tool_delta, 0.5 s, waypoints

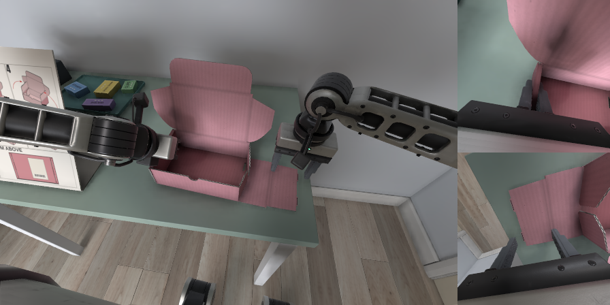R 150 404 286, -6 100 2, -97 -6 24, 70. L -152 396 351, 14 78 60, 97 1 -23, 9. Base. Head 12 50. Camera 432, 0 77 64, 100 0 0

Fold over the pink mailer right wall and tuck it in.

R501516516499500500500 L500500500500500500491 B500500500 E500500
